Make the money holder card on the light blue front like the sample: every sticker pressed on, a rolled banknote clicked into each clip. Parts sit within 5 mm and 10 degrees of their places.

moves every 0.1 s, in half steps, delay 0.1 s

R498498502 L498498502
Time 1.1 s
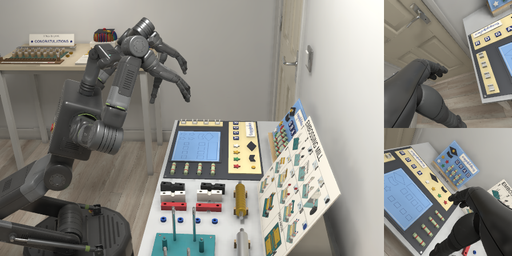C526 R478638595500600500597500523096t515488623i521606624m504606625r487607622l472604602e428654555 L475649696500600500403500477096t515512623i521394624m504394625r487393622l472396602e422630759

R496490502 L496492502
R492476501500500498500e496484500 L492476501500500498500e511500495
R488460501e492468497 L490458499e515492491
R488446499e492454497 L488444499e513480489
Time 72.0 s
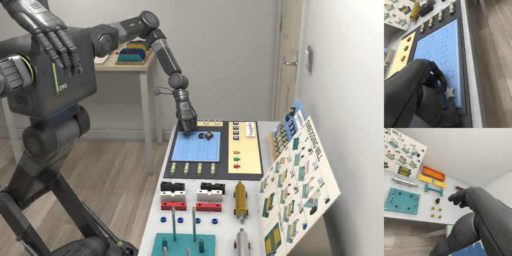C526 R428566468499600500589501455096t515488623i521606624m504606625r487607622l472604602e363582476 L487703657500600500470500595019t517477607i517429608m506456574r490460565l479461558e447603726

L509496473
L509502471
L506506481
L503510492
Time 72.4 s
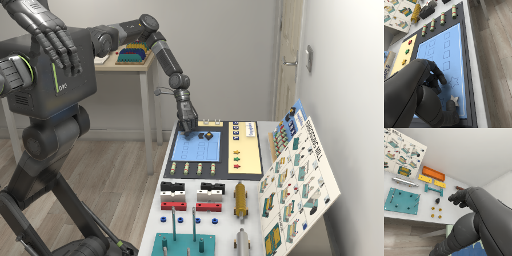C526 R428566468499600500589501455096t515488623i521606624m504606625r487607622l472604602e363582476 L488703652500600500470500595020t517477607i517429608m506456574r490460566l478461560e446610726

L500512498
L498512500
L498510500
hold
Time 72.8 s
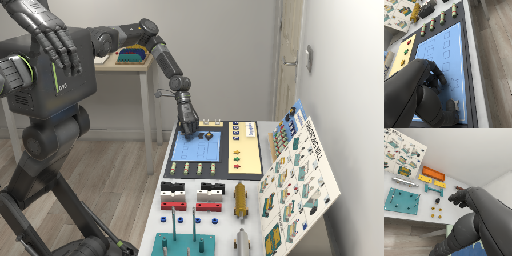C526 R427566468500600500589500455096t515488623i521606624m504606625r487607622l472604602e363582476 L489704651500600500470500595019t516477606i517429608m506456574r490460566l478461560e446612726

hold
Lt501501502
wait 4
Lt501501503
hold
Lt501502503
hold
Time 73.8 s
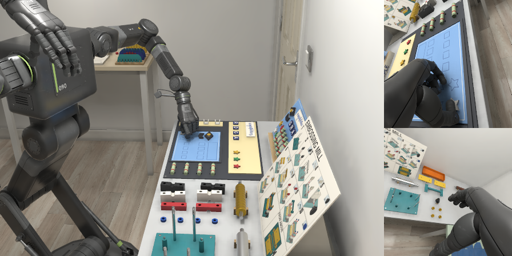C526 R427566467500600500589500455096t515488623i521606624m504606625r487607622l472604602e363582476 L489704651500600500470500595020t517477606i517429608m506456574r490460566l478461560e446612726

hold
hold
hold
hold
Lt501501503
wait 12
Lt501502502
hold
hold
L498502502
L498496502
L498490500
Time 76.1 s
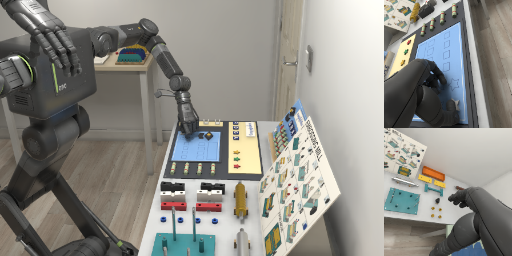C526 R427566467500600500589500455096t515488623i521606624m504606625r487607622l472604602e363582476 L489704651500600500470500595020t517477607i517429608m506456574r490460566l478461560e446612726

L500484498
L511478491t500500499
L526476481t499499498
L550474461500502500500
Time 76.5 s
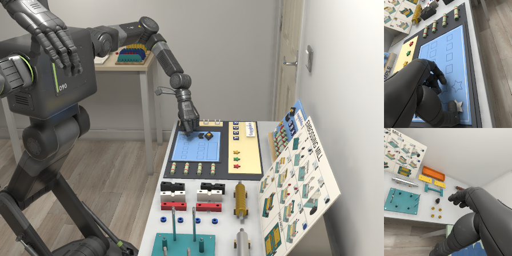C526 R427566468500600500589500455096t515488623i521606624m504606625r487607622l472604602e363582476 L491700650500600500470500595021t518478608i517429608m506456574r490460566l478461560e446611726

L572474445t499499499
L587482433500502500500
L592492429500504498500
L592498429
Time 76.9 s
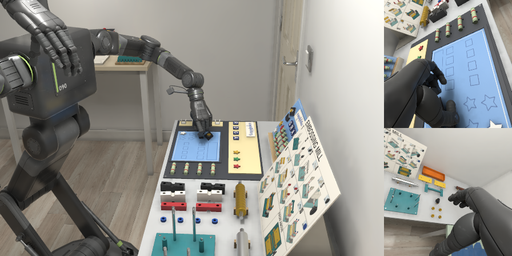C526 R427566468500600500589500455096t515488623i521606624m504606625r487607622l472604602e363582476 L504697639500600500471500596020t517477607i517429608m506456574r490460566l479461560e448628721

L592498429500504498500
L592502427500504500500
L590504427500506500500
L588508431
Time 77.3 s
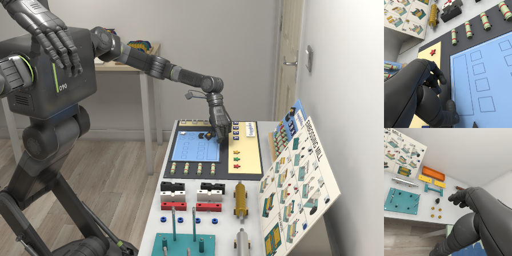C526 R428566467499600500589501455096t515488623i521606624m504606625r487607622l472604602e363582476 L523697625499600500474500597020t517477607i517429608m506456574r490460566l479461560e459644702

L581510438500502498500
L563510452500502498500
L541506468
L520502486
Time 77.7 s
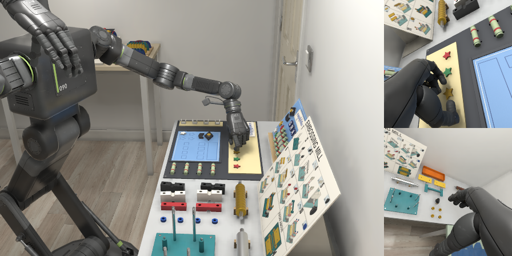C526 R428566467499600500589501455096t515488623i521606624m504606625r487607622l472604602e363582476 L537699614499600500477500597020t517477607i517429608m506456574r490460566l479461560e470648682

L506500499
L500500504
hold
hold
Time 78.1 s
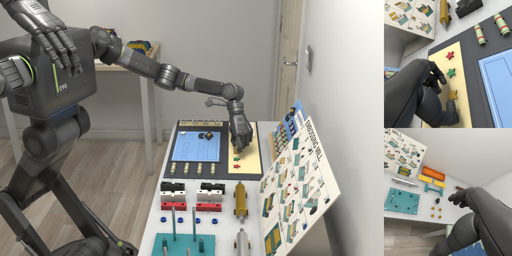C526 R428566467499600500589501455096t515488623i521606624m504606625r487607622l472604602e363582476 L539700613500600500477500597020t517477607i517429608m506456574r490460566l479461560e471648678

hold
hold
L498498504
hold
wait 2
